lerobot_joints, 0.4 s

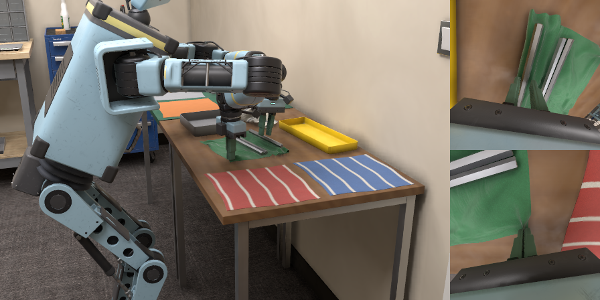R joints 122 32 -113 125 -100 71 -99, 375 -114 799, -1 0 -100, 21 -98 0, 2. L joints 110 9 -90 70 -90 88 -16, 541 9 824, -14 -3 -99, -97 -21 14, 21. Torso joints 377. Base. Camera -106 -1612 1381, 28 90 -34, 95 -30 -1
{"right_j1.pos": 122.0, "right_j2.pos": 32.1, "right_j3.pos": -112.7, "right_j4.pos": 124.7, "right_j5.pos": -99.9, "right_j6.pos": 71.2, "right_j7.pos": -98.6, "right_grip.pos": 2, "left_j1.pos": 110.2, "left_j2.pos": 8.6, "left_j3.pos": -89.8, "left_j4.pos": 70.2, "left_j5.pos": -90.2, "left_j6.pos": 88.0, "left_j7.pos": -16.2, "left_grip.pos": 19, "t1.pos": 377.1, "forward.pos": 0.0, "left.pos": 0.0, "turn_left.pos": 0.0}

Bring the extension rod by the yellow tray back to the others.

{"right_j1.pos": 122.0, "right_j2.pos": 32.1, "right_j3.pos": -112.7, "right_j4.pos": 124.7, "right_j5.pos": -99.9, "right_j6.pos": 71.2, "right_j7.pos": -98.6, "right_grip.pos": 0, "left_j1.pos": 110.5, "left_j2.pos": 10.4, "left_j3.pos": -92.7, "left_j4.pos": 78.0, "left_j5.pos": -97.6, "left_j6.pos": 83.8, "left_j7.pos": -9.4, "left_grip.pos": 19, "t1.pos": 377.1, "forward.pos": -0.1, "left.pos": 0.0, "turn_left.pos": 0.0}
